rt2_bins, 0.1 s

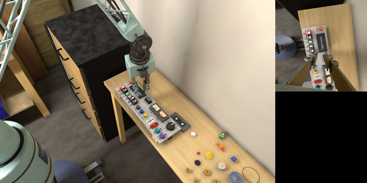R 710 -51 110, 4 2 -100, 96 -27 3, 32. Base. Camera 331 -625 947, 33 54 -78, 84 -55 -2

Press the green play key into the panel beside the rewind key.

0 138 108 129 129 126 116 208 128 128 128
